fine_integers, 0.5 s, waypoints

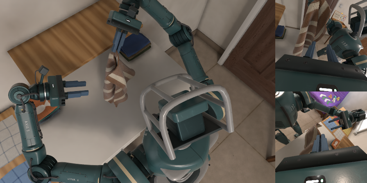R 392 -25 1299, -32 73 -61, 52 67 53, 4. L 385 145 1215, -40 -85 -35, -92 34 21, 37. Base. Camera 2 221 1891, 32 -29 -90, -66 -75 1
39176,-2521,129894,-5177,-23766,-9692,384,38517,14461,121520,12395,-15363,6003,3694,0,0,0

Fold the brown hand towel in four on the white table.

39333,-2648,129993,-3728,-23750,-9151,0,38380,9879,124715,10888,-14328,4285,3694,0,21,0
